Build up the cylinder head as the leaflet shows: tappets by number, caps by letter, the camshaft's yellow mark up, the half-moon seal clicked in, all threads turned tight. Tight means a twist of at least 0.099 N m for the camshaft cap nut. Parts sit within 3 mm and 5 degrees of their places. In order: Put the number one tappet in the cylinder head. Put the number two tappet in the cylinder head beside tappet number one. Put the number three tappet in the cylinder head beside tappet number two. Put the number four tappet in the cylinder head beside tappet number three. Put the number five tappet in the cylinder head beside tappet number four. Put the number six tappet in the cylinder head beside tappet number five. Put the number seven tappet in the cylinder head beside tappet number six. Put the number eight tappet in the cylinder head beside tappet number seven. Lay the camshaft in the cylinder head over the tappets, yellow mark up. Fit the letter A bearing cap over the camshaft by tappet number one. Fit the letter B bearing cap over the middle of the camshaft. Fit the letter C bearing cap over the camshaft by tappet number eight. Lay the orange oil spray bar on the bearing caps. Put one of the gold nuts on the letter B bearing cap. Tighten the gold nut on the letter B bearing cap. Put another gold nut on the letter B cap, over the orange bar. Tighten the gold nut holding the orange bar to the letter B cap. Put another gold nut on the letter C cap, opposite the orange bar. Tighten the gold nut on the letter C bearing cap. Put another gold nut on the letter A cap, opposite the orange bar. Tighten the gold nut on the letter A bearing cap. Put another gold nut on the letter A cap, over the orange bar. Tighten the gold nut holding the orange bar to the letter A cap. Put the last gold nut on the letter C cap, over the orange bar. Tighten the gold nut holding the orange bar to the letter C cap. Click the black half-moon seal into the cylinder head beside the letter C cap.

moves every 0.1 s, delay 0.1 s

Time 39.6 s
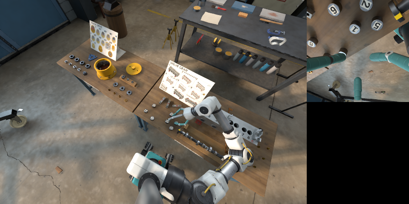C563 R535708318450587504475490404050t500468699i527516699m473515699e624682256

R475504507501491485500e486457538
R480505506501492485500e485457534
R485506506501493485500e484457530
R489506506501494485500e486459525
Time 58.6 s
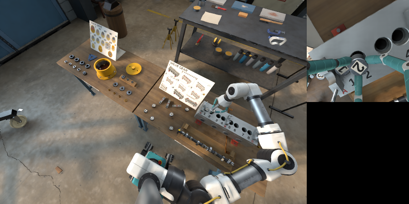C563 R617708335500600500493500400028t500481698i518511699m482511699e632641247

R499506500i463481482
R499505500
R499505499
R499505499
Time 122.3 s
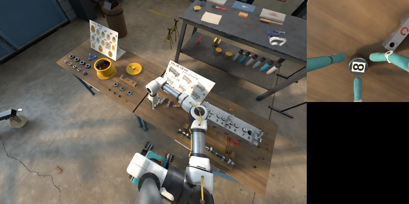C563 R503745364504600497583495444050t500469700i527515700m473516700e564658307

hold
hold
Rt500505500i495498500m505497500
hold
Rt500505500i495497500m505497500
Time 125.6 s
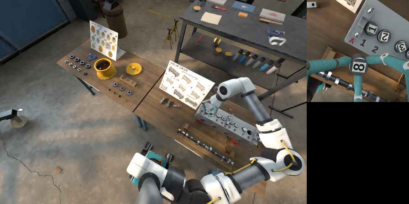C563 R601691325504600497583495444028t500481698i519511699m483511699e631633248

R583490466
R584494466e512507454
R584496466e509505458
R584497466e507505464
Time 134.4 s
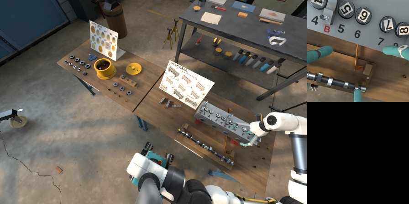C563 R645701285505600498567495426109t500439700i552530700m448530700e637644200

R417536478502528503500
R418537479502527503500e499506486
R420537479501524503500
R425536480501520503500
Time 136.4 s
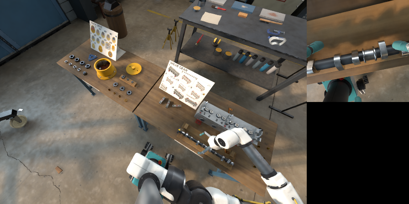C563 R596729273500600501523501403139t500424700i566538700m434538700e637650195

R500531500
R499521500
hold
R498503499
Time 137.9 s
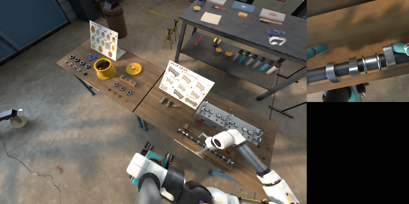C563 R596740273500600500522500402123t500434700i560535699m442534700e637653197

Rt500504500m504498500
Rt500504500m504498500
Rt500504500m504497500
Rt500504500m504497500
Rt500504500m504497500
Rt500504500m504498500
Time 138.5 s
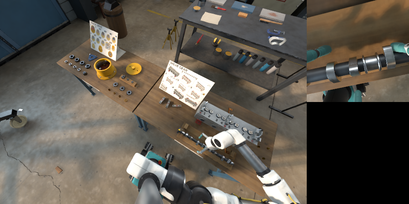C563 R596740273500600500522500402115t500439700i561536699m448530700e637653197

Rt500504500m504498500
Rt500504500m504498500
Rt500504500m504498500
Rt500505500m504498500
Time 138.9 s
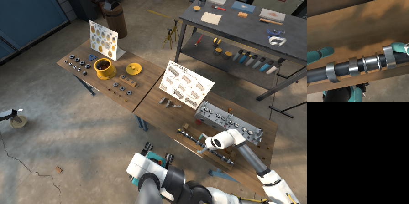C563 R596740273500600500522500402107t500445700i561536699m453527700e637653197

Rt500505500m504497500
Rt500505500m504497500
Rt500505500m504497500
Rt500505500m504498500
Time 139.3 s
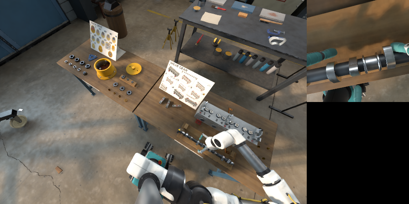C563 R596740273500600500522500402101t500450700i561536699m457525700e637653197

Rt500505500m505498500
Rt500505500m505498500
Rt500505500m504498500
Rt500505500m504497500
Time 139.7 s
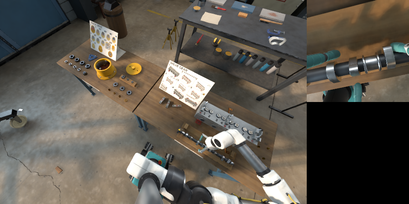C563 R596740273500600500522500402091t500458700i561536699m463522700e637653197

Rt500505500m504497500
Rt500505500m504497500
Rt500506500m505497500
Rt500506500m505498500
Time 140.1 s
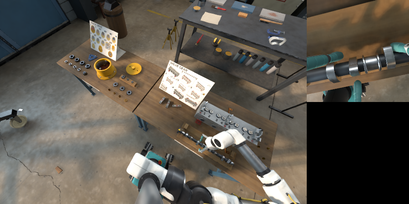C563 R596740273500600500522500402083t500464700i561536699m468518700e637653197

Rt500506500m505498500
Rt500506500m505497500
Rt500506500m505497500
Rt500506500m505497500
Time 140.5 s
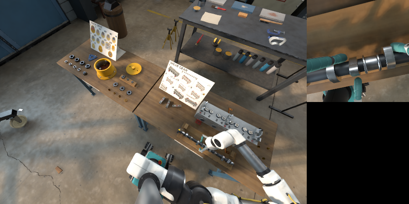C563 R596740273500600500522500402074t500472700i561536699m474516700e637653197

Rt500501500m505497500
Rm505497500
Rm505497500
Rm505497500
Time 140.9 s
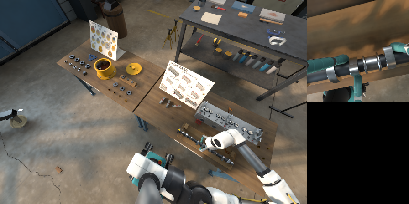C563 R596740273500600500522500402068t500474700i561536699m479512700e637653197

Rm505497500
Rt500517495i479488501m518489493
Rt500533488i457475497m536479482
Rt500544480i440465489m550471468
Rt500542482i443465489
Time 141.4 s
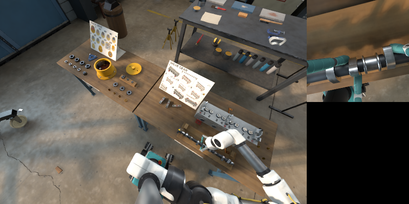C563 R596740273500600500522500402060t500477699i558535700m484510700e637653197

Rt500540483
Rm549470469
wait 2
R498488500
R499478501
R504464507
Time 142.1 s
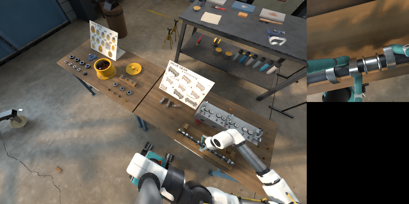C563 R596740273500600499521499402059t500478698i557535700m484510699e637653197

R511453514t500540483i443465489m549471470
R517444522
R521444527i441467489m548470470e501485513
R524446530e501485517
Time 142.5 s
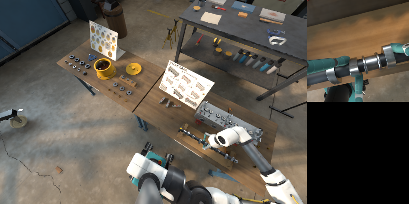C563 R599730277500600500522500402059t500478698i559533700m485511700e637651197

R524450530500500499500e502485517
R525452530e501486519
R524453530e501486520
R525453531e500486521
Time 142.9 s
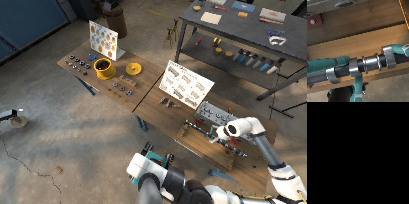C563 R607715286500600499522500402059t500478698i557535700m484511700e637646203

R524454531e500486523
R526455532e500487524
R526457532e498485526
R528459534e497484528
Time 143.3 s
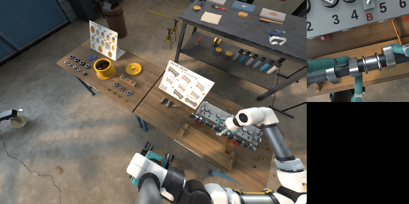C563 R616702296500600499522499402059t500478698i558534700m484511700e637641211

R529463535e496484530
R531472538e496490532
R532481539e495493534
R530498538e495498533
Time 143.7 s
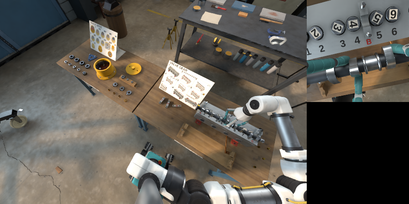C563 R626692307499600499522500402059t500478698i558534700m484511700e636636221

R527512533500499499500e496503529
R518525523e497509517
R509530511e500512507
R501522503e502510500
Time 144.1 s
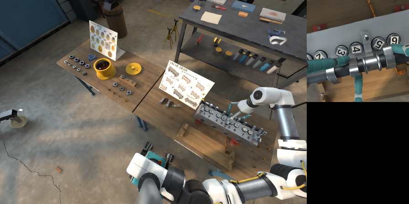C563 R635694318499600499522499402059t500478698i558534700m484511700e635637231

Re501506498
R497499499
hold
hold
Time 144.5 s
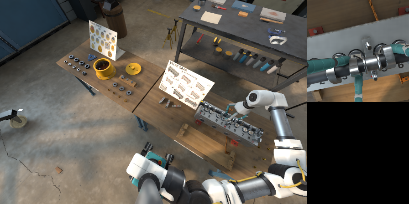C563 R637703319500600499523499403059t500478698i558534700m484511700e634639230

R497492498
hold
hold
R497491498
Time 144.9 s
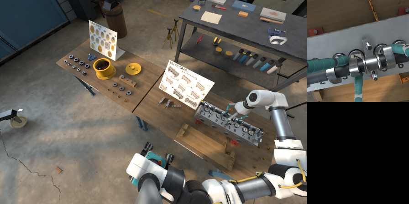C563 R637703319500600499523499403059t500478698i558534700m484511700e635639230

hold
hold
R497492499
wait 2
R497494499
R497496499500501500500
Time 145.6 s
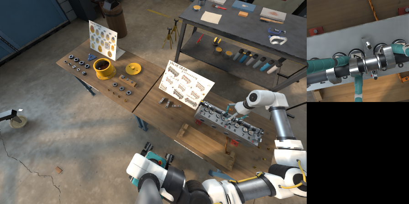C563 R636702319500600499523499403059t500478698i558534700m484511700e635639230

R498498499
R498500499499502500500
R499500499
R498500499
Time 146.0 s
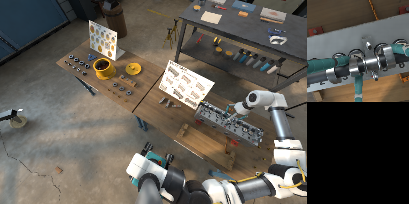C563 R636704319499600499522499402059t500478698i558534700m484511700e635639230

R498499499
R497499499
R497499499
R497499499
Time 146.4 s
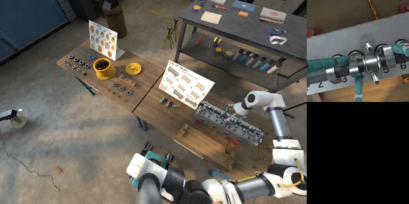C563 R637706319499600498521498402059t500478698i558534700m484511700e635640231

R498499499
R498498498
R497499499
R497499499
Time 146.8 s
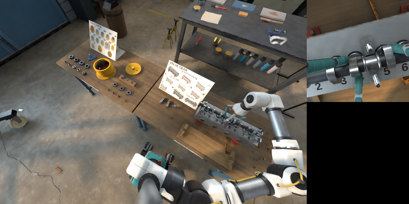C563 R637708319500600498521498402059t500478698i558534700m485511700e635641231

R497498500
R497498500
R497497499
hold
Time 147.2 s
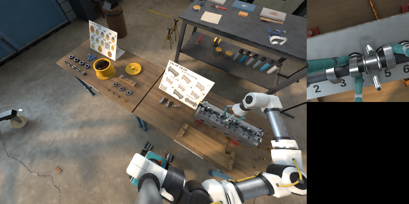C563 R637710319500600498521498402059t500478698i558535700m484511700e635642231

R497496499
hold
hold
R498493499500500500500
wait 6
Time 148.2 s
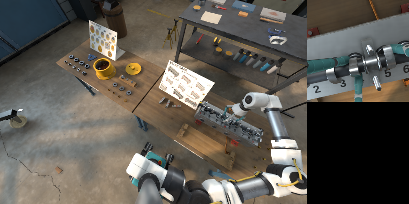C563 R637710319500600498521498402059t500478698i557535700m484511700e635642231

hold
R498498499t500534486i451470493m542474476
Rt500515495i479487500m519489492
Rt500499500i501500500m500500501
Rt500499500i501501500m499500500
R498498499t500499500i501501500m499501500
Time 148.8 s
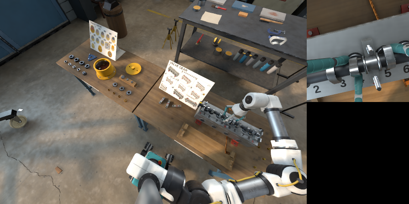C563 R637710319500600498520498402063t500476698i559535700m483511700e636642231

Rt500499500i501501500m499501499
Rt500496500i503502500m496502499
Rt500481500i509505500m486507499
Rt500469500i514507500m478511500
Rt500472500i515508500m473514500
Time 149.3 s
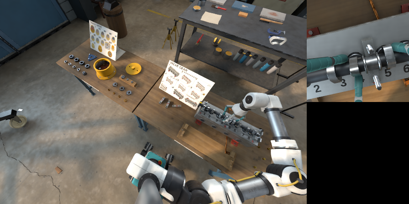C563 R638710319500600498521498402075t500469699i564538700m477515699e636642231

Rt500480501i514507500m476513500
Rt500486501m480511500
Rt500485501i504502500m484509500
Rt500485500m485508500
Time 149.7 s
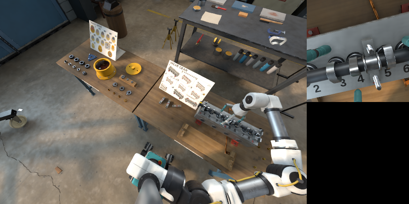C563 R638710319500600498521498402135t500436700i583548700m446531700e636642231

hold
hold
hold
hold
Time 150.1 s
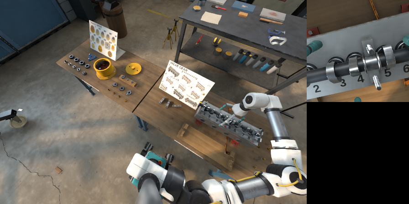C563 R638710319500600498521498402156t500422700i583548700m432539700e636642231

R498497500
R498487500
R497474500
R496461501500499500500
R496453500
R497462500
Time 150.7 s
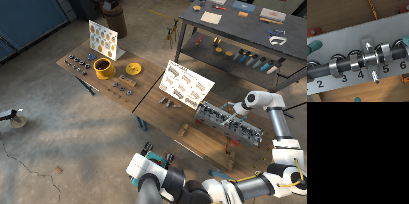C563 R637704319500600498521498402156t500422700i583548700m432539700e636640232

R499476500
hold
R499496500i498499500
Ri497498500
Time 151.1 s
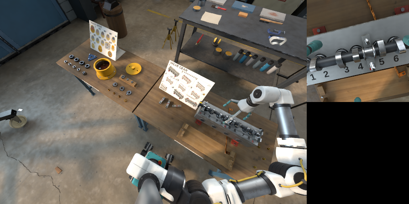C563 R637695319500600498521498402156t500422700i583548700m432539700e635637233

Ri497498500
Ri497498500
Ri497498500
Ri496498500
R497493500t500504500m504498500
R495480501t500510500i494497500m509496500
R483473507500499500500t500511500i491495500m510495500
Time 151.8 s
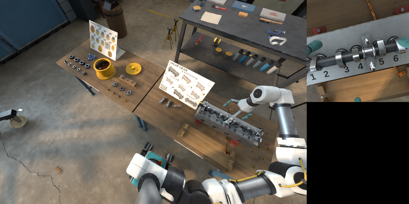C563 R637694319500600498521498402149t500422700i576544700m432539700e635636233

R460478517501497500500t500511500i491495500m510495500
R438491527500493500500t500511500i491495500m510494500e490492529
R423500534500489500500t500511500i491495500m510494500e487495538
R417504537500484500500t500511500i491495500m510494500e483496545
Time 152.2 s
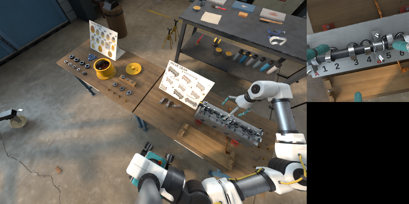C563 R628688324500600499524499403122t500437700i565538700m445532700e633633239

R415506537500481500500t500511500i491495500m510494500e480498548
R415510537501478500500t500512500i491494500m510494500e477500550
R415514537501477500500t500512500i491494500m510494500e473502552
R416520537501475501500t500512500i491494500m510494500e470505552
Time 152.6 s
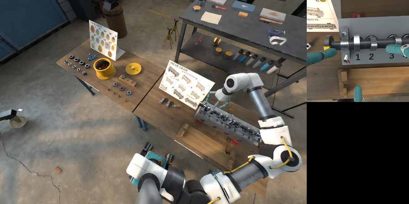C563 R602690336501600498543498410093t500452700i554531700m458524700e627631254

R418525536501475501500t500505500i490495500m509495500e467511553
R421532535501474501500t500505500i490495500m505497500e465515551
R423538533501475501500t500503500i490494500m503498500
R425543533501476500500i490494500
